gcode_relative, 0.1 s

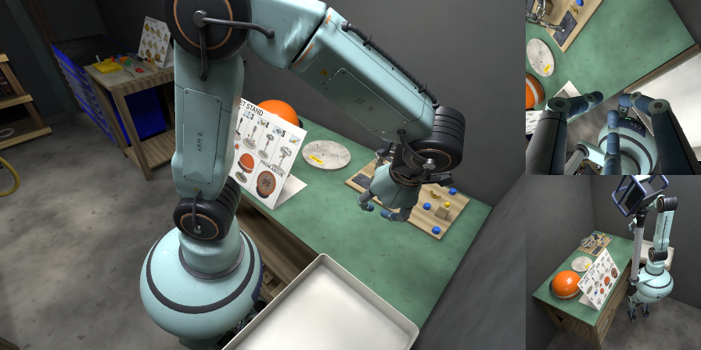R 363 50 275, 2 34 -94, -37 -87 -32, 24, tips 0 -25 145, 15 9 145, -15 9 145. Base. Camera 144 -386 738, -7 75 -66, 100 9 -1

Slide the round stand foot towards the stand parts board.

G91 G1 X3.6 Y26.2 Z-5.7 A-1.5 B0.6 C1.0 S9.8
M100 (thumb) 0.0 6.8 -3.4
M100 (index) -7.8 -4.7 -4.0
M100 (middle) 7.7 -4.8 -4.0
